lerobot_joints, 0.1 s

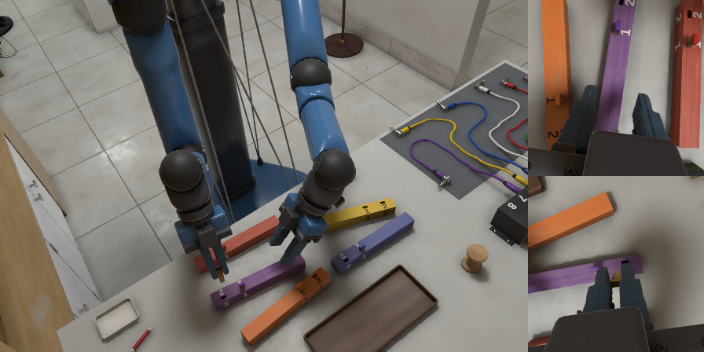R joints 22 18 120 3 -113 -7, 531 -388 923, 41 -12 -90, -23 -97 2, 12. L joints -34 51 51 31 -89 -66, 568 -255 893, -13 -53 -84, -97 23 0, 40. Torso joints 583. Camera 970 -519 1688, -56 34 -75, 62 78 -10
{"right_j1.pos": 22.1, "right_j2.pos": 18.1, "right_j3.pos": 120.0, "right_j4.pos": 3.0, "right_j5.pos": -112.8, "right_j6.pos": -7.2, "right_grip.pos": 13, "left_j1.pos": -34.2, "left_j2.pos": 51.3, "left_j3.pos": 51.1, "left_j4.pos": 30.8, "left_j5.pos": -89.4, "left_j6.pos": -66.0, "left_grip.pos": 42, "t1.pos": 582.9}

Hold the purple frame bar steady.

{"right_j1.pos": 23.7, "right_j2.pos": 18.4, "right_j3.pos": 119.4, "right_j4.pos": 3.4, "right_j5.pos": -112.5, "right_j6.pos": -9.0, "right_grip.pos": 0, "left_j1.pos": -35.0, "left_j2.pos": 51.9, "left_j3.pos": 49.8, "left_j4.pos": 30.5, "left_j5.pos": -88.1, "left_j6.pos": -65.0, "left_grip.pos": 42, "t1.pos": 582.9}
